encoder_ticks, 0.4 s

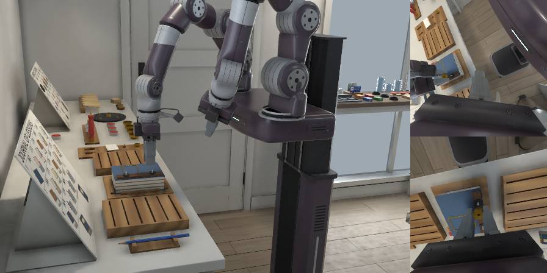R joints -32 36 25 91 0 28 32, 409 25 972, 0 0 -100, 1 100 0, 22. L joints 8 -11 41 137 65 35 -19, 242 98 1072, 3 -53 -85, -77 54 -36, 0. Torso joints 819. Base. Camera 645 1284 1426, -30 -91 -28, -95 30 3
1689,2454,2337,3079,2048,2366,2416,22,2141,1928,2511,3602,2791,2448,1829,0,819,0,0,2048

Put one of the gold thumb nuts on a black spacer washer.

1687,2455,2345,3086,2048,2350,2418,8,2141,1927,2512,3602,2792,2448,1827,0,819,0,0,2048
